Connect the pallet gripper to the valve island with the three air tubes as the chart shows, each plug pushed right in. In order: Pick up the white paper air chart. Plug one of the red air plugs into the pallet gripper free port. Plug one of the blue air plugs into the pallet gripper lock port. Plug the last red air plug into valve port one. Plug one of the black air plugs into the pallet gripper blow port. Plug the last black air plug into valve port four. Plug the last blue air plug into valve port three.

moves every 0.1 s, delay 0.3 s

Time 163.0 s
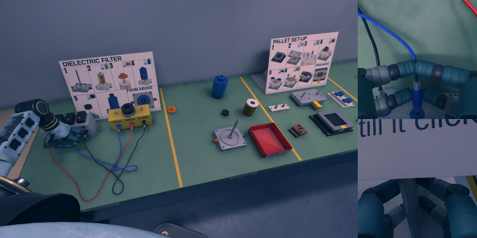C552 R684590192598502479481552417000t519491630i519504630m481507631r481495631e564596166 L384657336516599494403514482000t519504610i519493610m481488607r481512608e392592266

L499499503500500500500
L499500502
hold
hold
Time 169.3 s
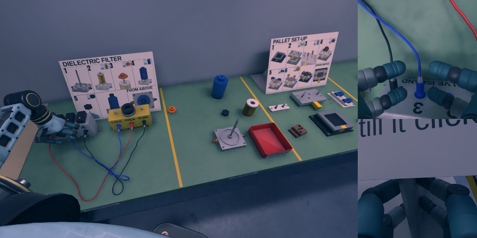C552 R684589192598502479481552417000t519491630i519504630m481507631r481495631e564596166 L385645335516598494403515482024t519520609i519480609m481480609r481520609e389589263

L563468516517502510500
L568473524519503511500
L565477526519502511500
L559480524517502509500
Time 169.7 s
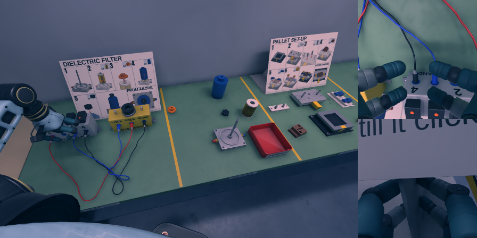C552 R684590193598502479481552417000t519491630i519504630m481507631r481495631e564596167 L393632331511599501402511484024t519520609i519480609m481480609r481520609e387589255

L545485519514502507500
L533489514511502504500
L519493508
hold
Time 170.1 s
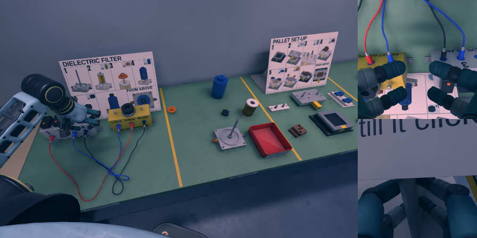C552 R684590192598502479481552417000t519491630i519504630m481507631r481495631e564596166 L415622339496597522401499487024t519520609i519480609m481480609r481520609e386587259

hold
hold
hold
L500500500500500500500
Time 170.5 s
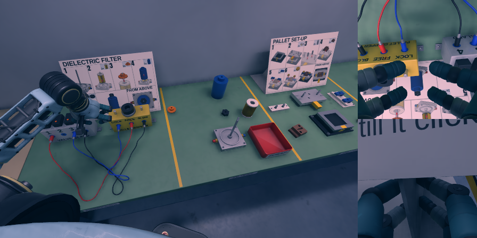C552 R684590192598502479481552417000t519491630i519504630m481507631r481495631e564596166 L423620342492595531401496488024t519520609i519480609m481480609r481520609e386585264

hold
B498500503
L499500500 B494502512
B487504525
B481506539
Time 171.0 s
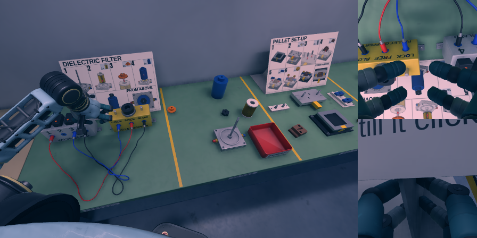C552 R684590192598502479481552417000t519491630i519504630m481507631r481495631e564596166 L424619343493595531401496488024t519520609i519480609m481480609r481520609e386585264

B475507550
B469508560
B465509567
B463510573
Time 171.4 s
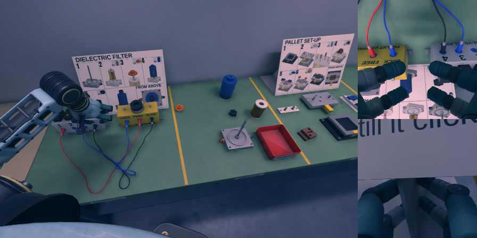C552 R684590192598502479481552417000t519491630i519504630m481507631r481495631e563596165 L423619342492595531401496488024t519520609i519480609m481480609r481520609e384585259

B461510576
B461510577
B462510575
B464510571
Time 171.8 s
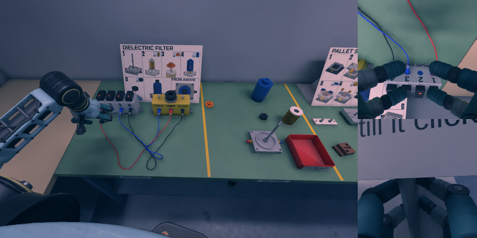C552 R684589192598502479481552417000t519491630i519504630m481507631r481495631e564596166 L424620343493595531401496488024t519520609i519480609m481480609r481520609e384585258

B467509564
B472507555
B478506544
B484505531
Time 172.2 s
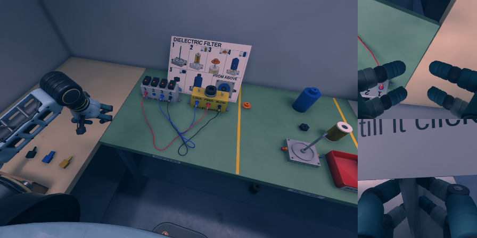C552 R684589192598502479481552417000t519491630i519504630m481507631r481495631e565596167 L424620343493595531401497488024t519520609i519480609m481480609r481520609e384585259

B491503518
hold
hold
hold
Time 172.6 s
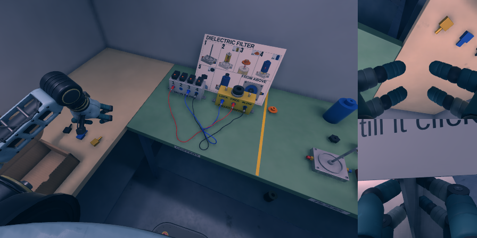C552 R684589193598502479481552417000t519491630i519504630m481507631r481495631e565596167 L424619343493595532401497489024t519520609i519480609m481480609r481520609e387585265

hold
hold
hold
hold
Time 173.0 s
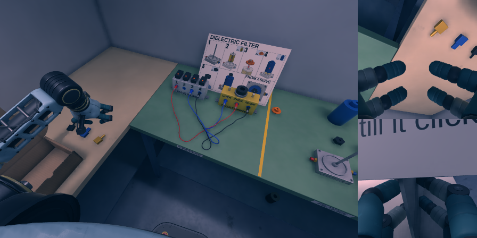C552 R684590192598502479481552417000t519491630i519504630m481507631r481495631e564596166 L424619343493595531401496488024t519520609i519480609m481480609r481520609e386585264

hold
R499499507501498499500
R499499515501497499500
R498498528501493499500
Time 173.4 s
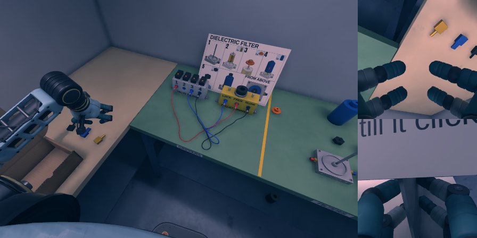C552 R684589193598502479481552417000t519491630i519504630m481507631r481495631e564596167 L424619343493595531401496488024t519520609i519480609m481480609r481520609e386585264

R498498541500490499500
R498498556500487499500
R498497566500485498500
R497498573500483498500
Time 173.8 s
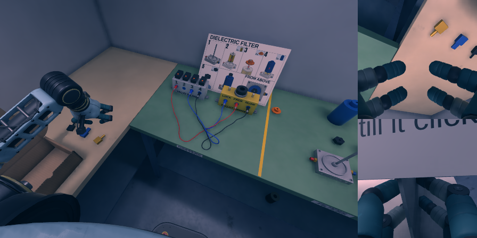C552 R684590195598502481483552416000t519491630i519504630m481507631r481495631e565596167 L424619343493595531401496488024t519520609i519480609m481480609r481520609e386585264

R497497575501482498500e527502509
R495497576501481498500e529501509
R492498575500481499500e529501511
R487499574500481499500
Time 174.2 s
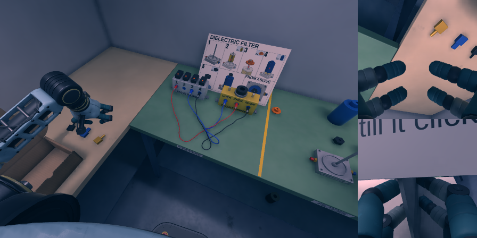C552 R684589213600501495495552415000t519491630i519504630m481507631r481495631e570598169 L424619343493595531401496488024t519520609i519480609m481480609r481520609e386585264

R482499573499481499500
R477500572499481499500
R472501571499481499500
R470502569499481499500
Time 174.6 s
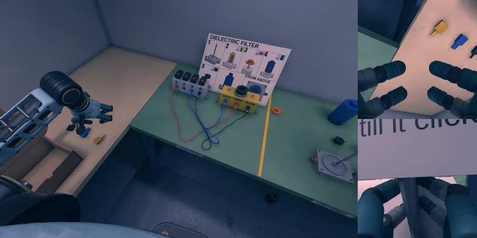C552 R682589240599500516514551415000t519491630i519504630m481507631r481495631e579599173 L424619343493595531401496488024t519520609i519480609m481480609r481520609e386585264

R468503569499481499500
R466503567499481498500
R464504566499481498500
R459505562498481498500
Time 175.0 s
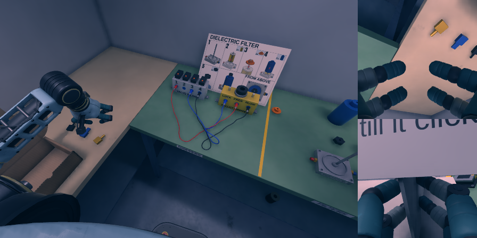C552 R674590263594500535531549418000t519491630i519504630m481507631r481495631e585600177 L424619343493595531401496488024t519520609i519480609m481480609r481520609e386585264

R454506558497481497500e518499516
R449507554497481497500e515499514
R444508550497481496500e512500515
R442509548497481496500e509503516
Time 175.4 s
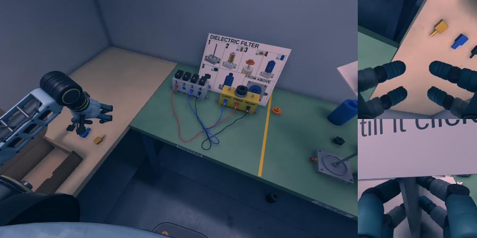C552 R663591284585499553547546425000t519491630i519504630m481507631r481495631e591601183 L424619343493595531401496488024t519520609i519480609m481480609r481520609e386585263

R441509547497481496500e509504519
R441509547496481496500e508506522
R442509546496481496500
R444510541497483496500
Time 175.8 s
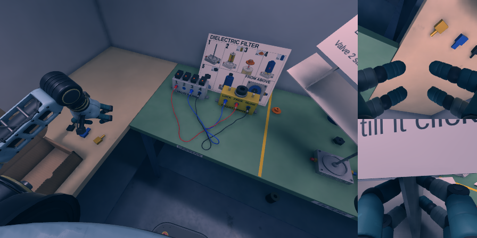C552 R646594302573499568563540434000t518491630i519504630m481507631r481495631e596602188 L424619343493595531401496488024t519520609i519480609m481480609r481520609e386585263

R448512535497485497500
R454514528498488498500i500475483m500465474
R459515521498491499500
R464516515499494499500
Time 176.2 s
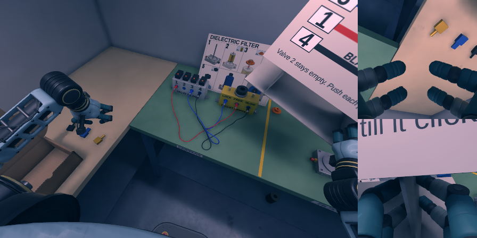C552 R630597315560499580575534444000t518491630i519504630m481507631r481495631e598604196 L424620343493595531401496488024t519520609i519480609m481480609r481520609e386585263

R466518511499495500500
R468518510499496500500
R469518509499497500500
R469518509499497500500
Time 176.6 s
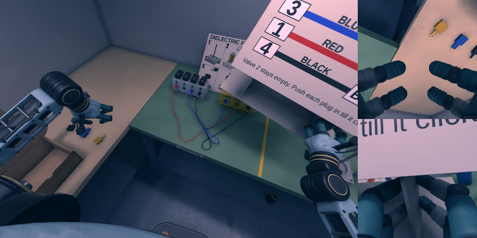C552 R616602324550500586582530452000t518491630i519504630m481507631r481495631e597607201 L424620343493595531401496488024t519520609i519480609m481480609r481520609e386585263

R469518508499497501500
R469517508499497501500
R470518508499497501500
R470518508499497500500
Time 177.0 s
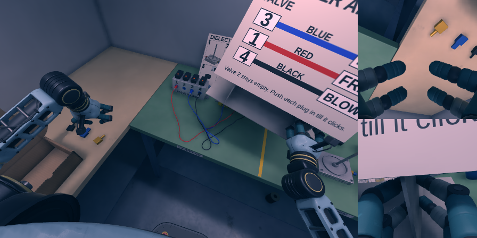C552 R604609328547502588585527454000t518491630i519504630m481507631r481495631e592611204 L424620343493595531401496488024t519520609i519480609m481480609r481520609e386585263

R470518509499498500500
R470517509499498500500
R469518509499498500500
R469518508499497500500
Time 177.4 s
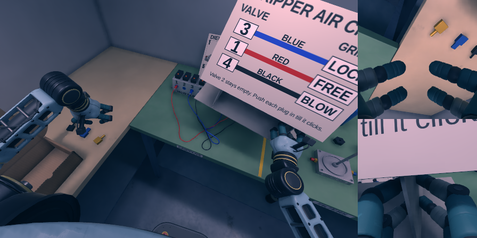C552 R595615331544504590586526456000t518491630i519504630m481507631r481495631e586614207 L424620343493595531401496488024t519520609i519480609m481480609r481520609e386585263

R470518508499497501500
R470518508499497501500
R470518508498497501500
R470518508499497500500
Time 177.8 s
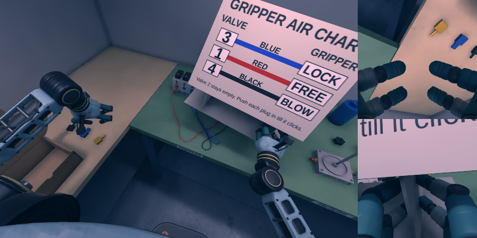C552 R585621334543505590587524457000t518491630i519504630m481507631r481495631e581617210 L424620342493595531401496488024t519520609i519480609m481480609r481520609e386585263

R471517508499497500500
R472516507499497500500
R476514506
R481510504i500476484e493502510
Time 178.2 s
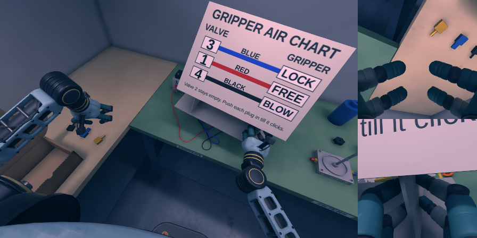C552 R576627338540507591589522459000t518491630i519504630m481507631r481495631e575619214 L424620342493595531401496488024t519520609i519480609m481480609r481520609e387585263

R487507503500499501500
hold
hold
hold
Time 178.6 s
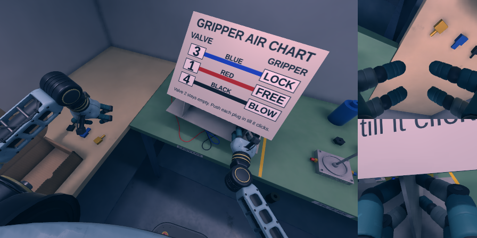C552 R568632340538509592590520461000t518491630i519504630m481507631r481495631e571620217 L424620342493595531401496488024t519520609i519480609m481480609r481520609e387585263

R500499499501500502500
hold
hold
R501502498502499502500
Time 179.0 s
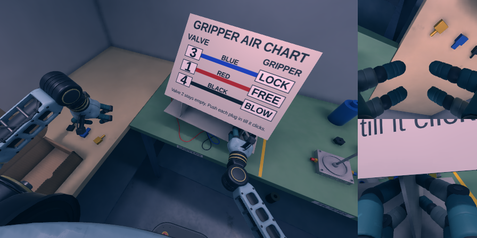C552 R565633341538509592590520461000t518491630i519504630m481507631r481495631e571620218 L424620342493595531401496488024t519520609i519480609m481480609r481520609e387585263

R501506497502498501500
R501512496501497500500
R500518495501496498500
R500522494501496498500
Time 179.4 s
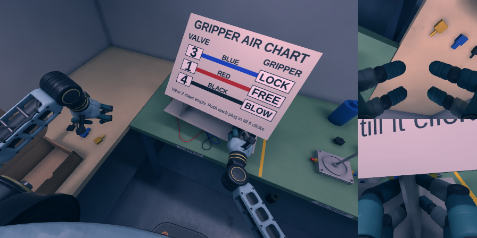C552 R565634341537510592590521461000t518491630i519504630m481507631r481495631e571620218 L424620342493595531401496488024t519520609i519480609m481480609r481520609e387585263

R500523494501495497500
R500519495501496498500
R501514496501497499500
R501509497501498500500
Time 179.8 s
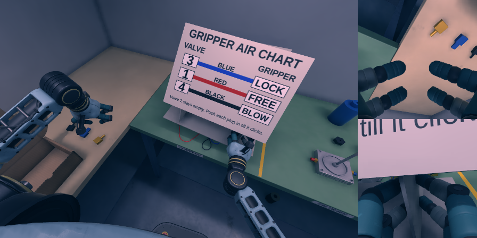C552 R565639340534509594592519465000t518491630i519504630m481507631r481495631e573620218 L424620342493595531401496488024t519520609i519480609m481480609r481520609e387585263

hold
hold
hold
hold
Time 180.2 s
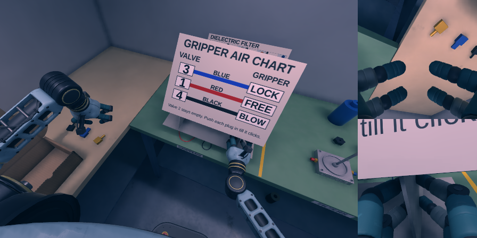C552 R565644339531507595593516468000t518491630i519504630m481507631r481495631e574619218 L424620342493595531401496488024t519520609i519480609m481480609r481520609e387585263

hold
R501500500
R502503501501500500500
R502504502
R502505502
R502506502i499476485m500465473
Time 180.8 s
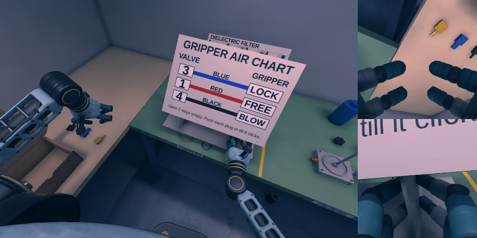C552 R565645339531508595594516469000t518491630i519504630m481507631r481495631e575619218 L424620342493595531401496488024t519520609i519480609m481480609r481520609e387585263

R502506502
R502506502500500501500
R502506502
R502507502500500500500
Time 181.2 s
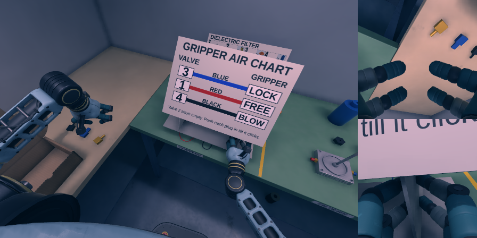C552 R566647340531507595594515469000t518491630i519504630m481507631r481495631e574619219 L424620343493595531401496488024t519520609i519480609m481480609r481520609e387585263

R501506501
R501505500499500500500
R500504500499500500500
R500504499499500499500
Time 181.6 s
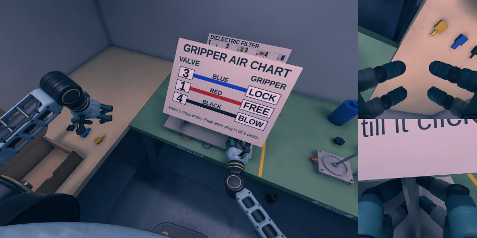C552 R566649341531507595594515469000t518491630i519504630m481507631r481495631e574619221 L424620343493595531401496488024t519520609i519480609m481480609r481520609e387585263

R500504499499500499500
R500505499
R501499499500500501500
R501497499499500501500r499529480
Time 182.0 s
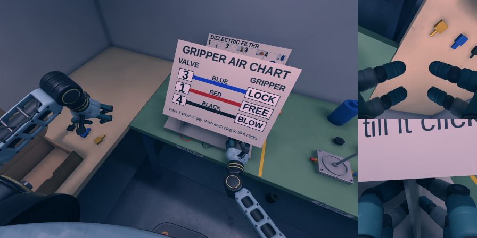C552 R566651342531507595594513469000t519492630i519504630m481507631r481495631e574619222 L424620343493595531401496488024t519520609i519480609m481480609r481520609e387585263

hold
hold
hold
hold
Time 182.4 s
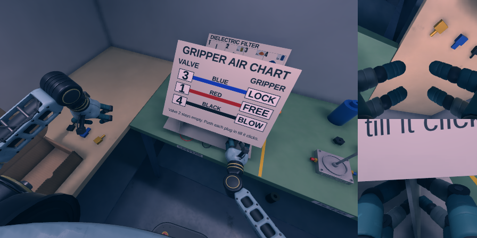C552 R566651342531507595594513468000t519492630i519504630m481507631r481495631e574619222 L424620343493595531401496488024t519520609i519480609m481480609r481520609e387585263

R501500499500500499500t500515493i500483491m500475485r500520489
Rt500504499i500496498m500494497r500505498
Rt500498500i500502500m500502500r500499500
Rt500497500i500503500m500504500r500497500
Rt500493500i500508500m500507500r500491500
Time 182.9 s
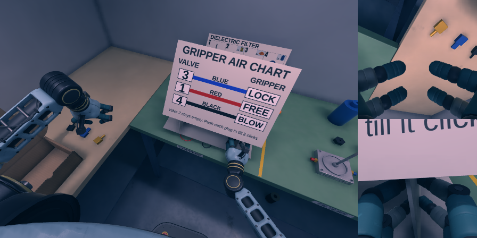C552 R566651341531507595594513468000t519492630i519505630m481507631r481494631e574619222 L424620343493595531401496488024t519520609i519480609m481480609r481520609e387585263

Rt500490500i500513500m500510500r500487499
Rt500493500i500510500m500507500r500490499
Rt500498501r500495500
Rt500495501i500508500m500507500r500493500
